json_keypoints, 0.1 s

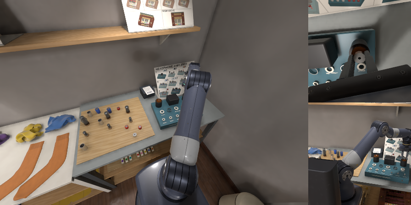R 546 -391 986, 0 0 -100, 13 -99 0, 27. Base. Camera 16 122 1567, 65 -26 -72, -37 -93 0
{"arm": {"points": [546.3, -390.5, 1106.2, 543.2, -367.8, 986.2, 549.2, -414.1, 986.3]}, "base": [0.0, 0.0, 0.000]}

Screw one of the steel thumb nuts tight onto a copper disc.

{"arm": {"points": [547.6, -390.3, 1105.5, 553.5, -373.0, 985.5, 541.0, -408.0, 985.6]}}
